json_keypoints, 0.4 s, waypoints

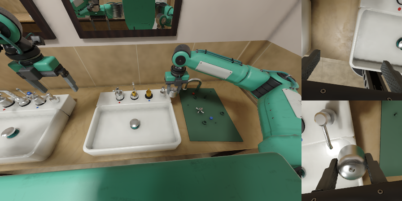R 530 -166 214, -1 -1 -100, 0 -100 1, 47. L 446 333 351, 0 1 -100, 0 -100 -1, 110. Base. Camera 132 -5 628, 63 -5 -77, -8 -100 0
{"right": {"points": [531.1, -165.1, 334.3, 530.3, -132.5, 214.0, 530.4, -199.6, 214.6]}, "left": {"points": [446.4, 332.2, 470.7, 446.1, 267.8, 350.3, 446.2, 397.8, 351.1]}, "base": [0.0, 0.0, 0.000]}

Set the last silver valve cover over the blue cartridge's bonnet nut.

{"right": {"points": [592.7, -53.6, 355.9, 592.5, -25.5, 235.7, 592.5, -82.9, 236.0]}, "left": {"points": [446.3, 332.6, 470.6, 446.1, 268.3, 350.3, 446.2, 398.3, 351.0]}, "base": [0.1, 0.1, 0.000]}
